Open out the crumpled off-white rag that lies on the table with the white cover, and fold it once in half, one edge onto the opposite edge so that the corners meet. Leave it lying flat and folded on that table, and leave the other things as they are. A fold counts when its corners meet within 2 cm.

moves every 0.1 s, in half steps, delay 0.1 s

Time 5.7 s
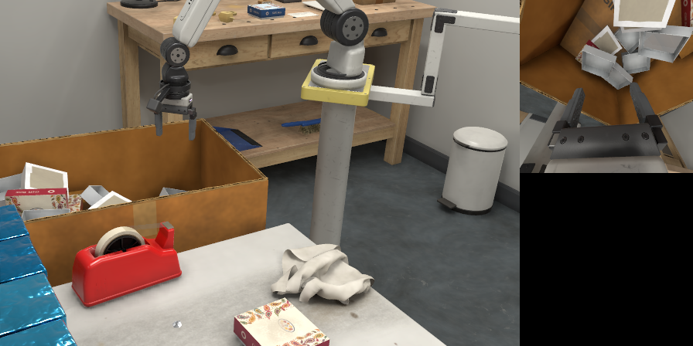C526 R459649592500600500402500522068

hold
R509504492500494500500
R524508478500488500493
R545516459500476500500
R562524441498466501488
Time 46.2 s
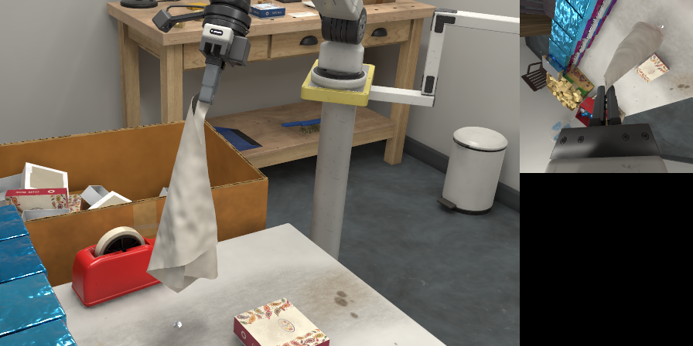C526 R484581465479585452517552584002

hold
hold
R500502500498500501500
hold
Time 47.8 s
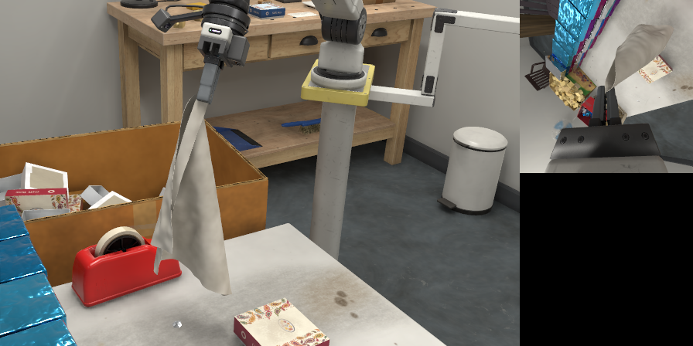C526 R484581465479585451517552583002

hold
hold
hold
hold
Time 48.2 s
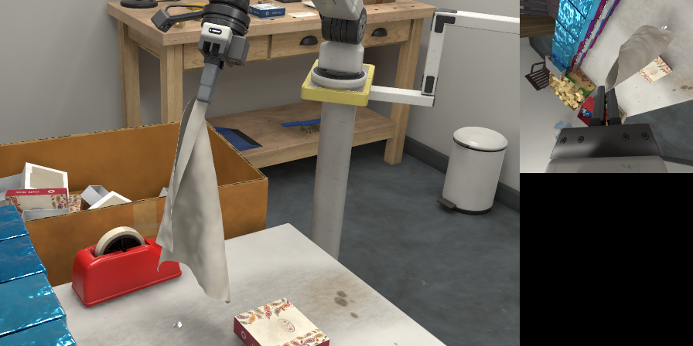C526 R484581465479585451517552583002

hold
hold
hold
hold
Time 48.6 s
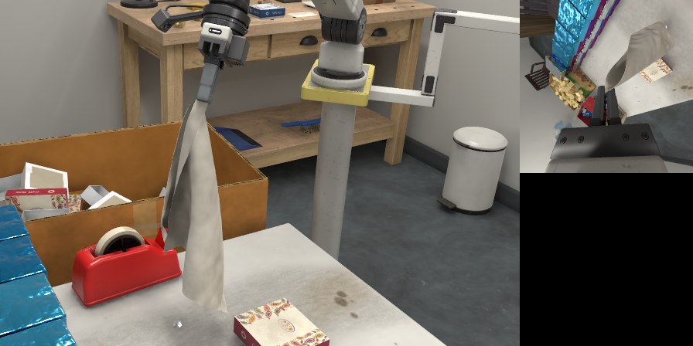C526 R484581465479585451517552583002

hold
hold
hold
hold
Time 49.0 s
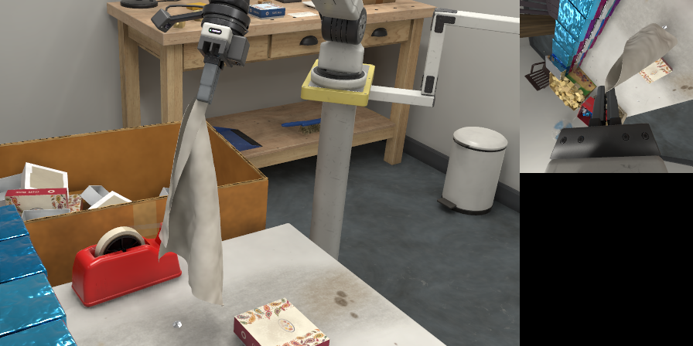C526 R484581465479585451517552583002

hold
hold
hold
hold
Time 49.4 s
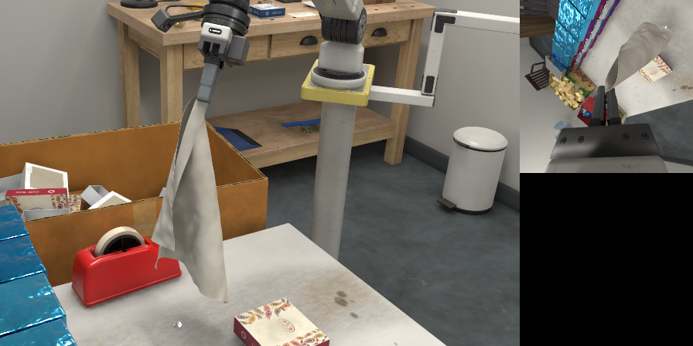C526 R484581465479585451517552583002

hold
hold
hold
hold
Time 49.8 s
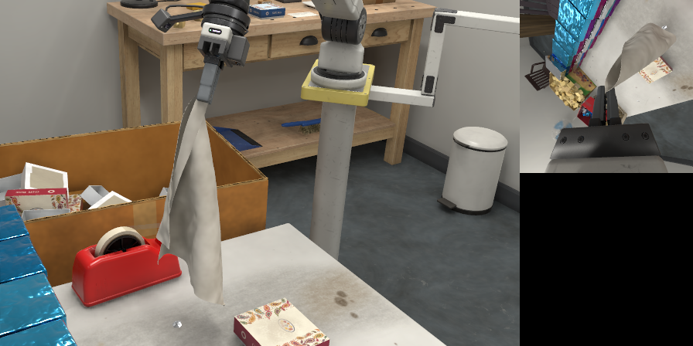C526 R484581465479585451517552583002

hold
hold
hold
hold
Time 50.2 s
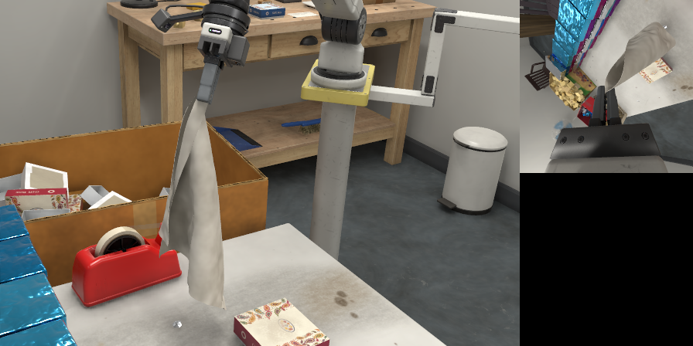C526 R484581465479585451517552583002

hold
hold
hold
hold
